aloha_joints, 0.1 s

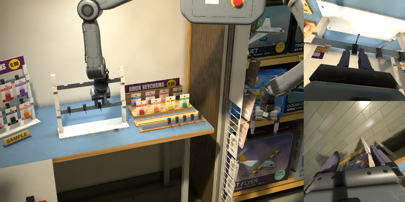R joints -46 26 -22 102 0 -50 34, 50 -240 100, 0 0 -100, 0 100 0, 94. L joints -14 73 -79 82 36 -20 106, 141 602 151, 49 26 -83, -46 89 1, 28. Torso joints 747. Base. Camera -1506 30 992, 89 16 -44, 17 -99 -1
[-0.250, 1.281, -1.374, 1.424, 0.625, -0.344, 1.847, 0.30, -0.809, 0.450, -0.391, 1.778, -0.004, -0.880, 0.592, 1.00, 0.747, 0.000, 0.000, 0.000]

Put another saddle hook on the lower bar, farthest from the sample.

[-0.258, 1.292, -1.377, 1.444, 0.637, -0.352, 1.842, 0.30, -0.809, 0.450, -0.392, 1.777, -0.003, -0.879, 0.592, 1.00, 0.747, 0.000, 0.000, 0.000]
